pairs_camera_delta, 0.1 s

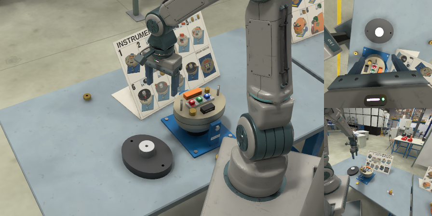R 0 -66 1276, 0 74 67, -80 -40 44, 80. Base. Camera 1079, 1 -75 -66

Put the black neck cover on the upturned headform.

position x=-23 y=+56 z=+20 rotation rx=+0.0 ry=+0.7 rz=+0.7 | base forward=+0 left=+0 turn_left=+0.0
